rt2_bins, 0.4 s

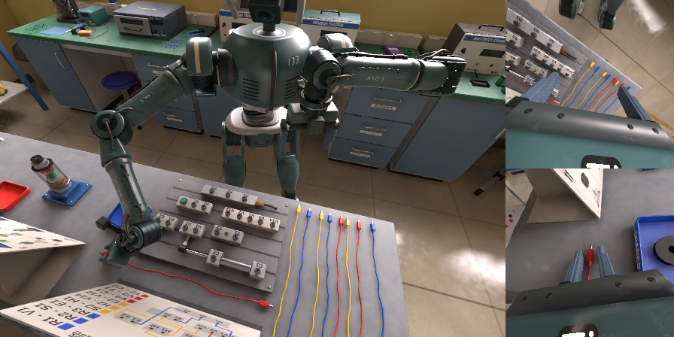R 476 -528 18, -10 -76 -64, -99 13 0, 26. L 347 60 282, 0 0 -100, 0 100 0, 110. Base. Camera 801 -134 710, -67 8 -74, 11 99 1

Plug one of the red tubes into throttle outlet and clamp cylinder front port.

0 128 128 127 128 128 128 255 128 128 128 128 128 128 0 128 128 128
